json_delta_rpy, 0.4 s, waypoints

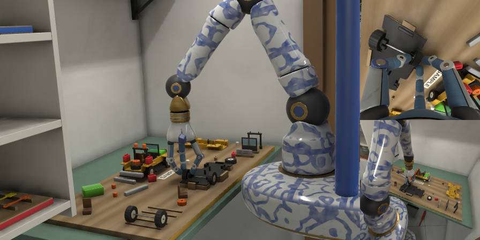R 422 43 55, -1 1 -100, 100 -1 -1, 21, tips 0 -29 145, 12 6 146, -12 6 146. Base. Camera -203 1212 471, 46 -86 -20, -89 -46 -6

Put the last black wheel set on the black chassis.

{"arm": {"position": {"x": -0.1, "y": 0.2, "z": -0.5}, "rotation": {"roll": 0.0, "pitch": -0.1, "yaw": 0.0}, "grip": 0.35, "thumb": {"thumb_x": 0.0, "thumb_y": -7.6, "thumb_z": 2.3}, "index": {"index_x": 14.6, "index_y": 9.1, "index_z": 0.4}, "middle": {"middle_x": -14.6, "middle_y": 9.1, "middle_z": 0.4}}, "base": {"forward": 0.1, "left": 0.1, "turn_left": 0.0}}
